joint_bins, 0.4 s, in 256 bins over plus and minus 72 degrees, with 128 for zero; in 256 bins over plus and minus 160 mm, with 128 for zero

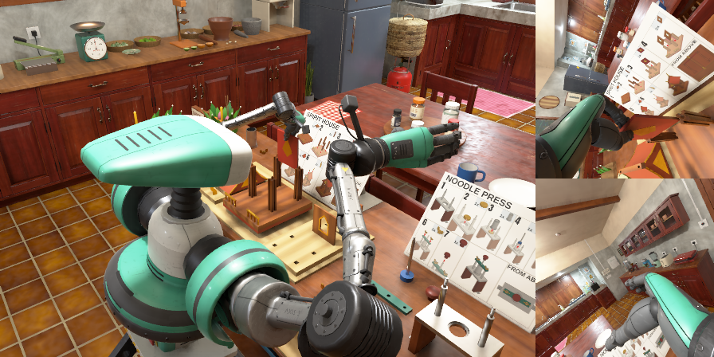R joints 12 117 37 132 52 -66 151, 478 -234 597, 90 38 -20, 43 -86 29, 96, tips 15 -12 123, 21 106 124, 4 106 125, -13 107 122, -28 104 102. L joints 90 52 -64 82 39 -87 22, 635 411 297, -2 46 -89, -98 -18 -7, 2, tips 16 -36 125, 24 -51 126, 6 -53 124, -10 -43 56, -22 -42 51. Torso joints 254. Base. Camera -274 -742 986, 50 70 -51, 82 -58 0

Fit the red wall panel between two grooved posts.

128 128 128 128 128 128 128 255 128 128 128 128 128 128 128 128 128 128 128 128 128 128 128 128 126 128 124 127 129 127 0 128 128 128 128 128 128 128 128 128 128 128 128 128 128 128 128 128 128 128
